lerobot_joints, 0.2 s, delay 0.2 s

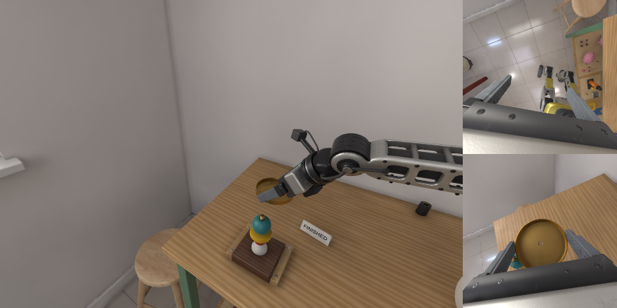R joints 90 91 -96 125 -109 45 23, 448 -330 189, 64 22 -74, 32 -95 0, 99. L joints 128 68 -88 125 -55 111 -116, 284 259 358, 0 0 -100, 0 -100 0, 110. Torso joints 418. Base. Camera 122 -40 519, 79 -39 -48, -44 -90 0
{"right_j1.pos": 90.2, "right_j2.pos": 90.6, "right_j3.pos": -96.3, "right_j4.pos": 124.7, "right_j5.pos": -108.7, "right_j6.pos": 44.5, "right_j7.pos": 22.7, "right_grip.pos": 90, "left_j1.pos": 128.0, "left_j2.pos": 67.8, "left_j3.pos": -87.9, "left_j4.pos": 124.8, "left_j5.pos": -55.1, "left_j6.pos": 111.0, "left_j7.pos": -115.9, "left_grip.pos": 100, "t1.pos": 418.4, "forward.pos": 0.0, "left.pos": 0.0, "turn_left.pos": 0.0}

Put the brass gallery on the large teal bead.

{"right_j1.pos": 88.0, "right_j2.pos": 91.0, "right_j3.pos": -95.6, "right_j4.pos": 133.3, "right_j5.pos": -106.9, "right_j6.pos": 43.3, "right_j7.pos": 17.9, "right_grip.pos": 81, "left_j1.pos": 128.0, "left_j2.pos": 67.8, "left_j3.pos": -87.9, "left_j4.pos": 124.9, "left_j5.pos": -55.1, "left_j6.pos": 110.9, "left_j7.pos": -115.9, "left_grip.pos": 100, "t1.pos": 418.4, "forward.pos": 0.0, "left.pos": 0.0, "turn_left.pos": 0.0}
